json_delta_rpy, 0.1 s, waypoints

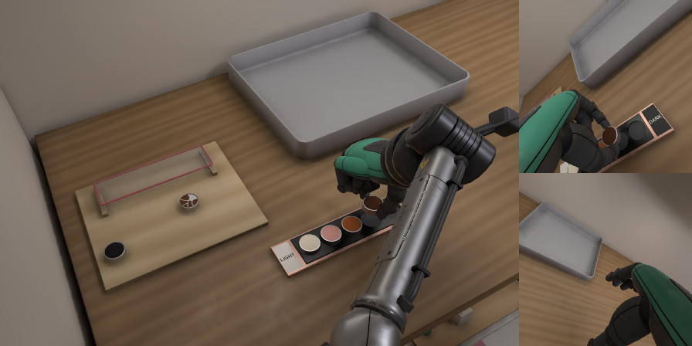R 464 44 1121, 0 0 -100, 100 0 0, 96, tips 15 -12 123, 21 106 124, 4 106 125, -13 107 122, -28 104 102. L 480 300 846, -1 0 -100, -99 -16 0, 14, tips 16 -27 124, 16 -66 125, 7 -45 63, -10 -42 56, -22 -42 51. Base. Camera 96 556 1360, 68 -17 -71, -29 -96 -4

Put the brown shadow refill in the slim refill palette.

{"right": {"position": {"x": -0.2, "y": 0.0, "z": 0.1}}, "left": {"position": {"x": -2.5, "y": -1.4, "z": -16.1}, "rotation": {"roll": 0.1, "pitch": -0.2, "yaw": 0.7}, "grip": 0.00, "thumb": {"thumb_x": 0.4, "thumb_y": -11.6, "thumb_z": -2.6}, "index": {"index_x": 1.3, "index_y": 11.0, "index_z": -2.8}, "middle": {"middle_x": 0.0, "middle_y": 0.8, "middle_z": 0.5}, "ring": {"ring_x": -0.1, "ring_y": -0.2, "ring_z": -0.1}, "little": {"little_x": 0.5, "little_y": 0.4, "little_z": 0.3}}, "base": {"forward": -0.5, "left": 0.1, "turn_left": 0.0}}
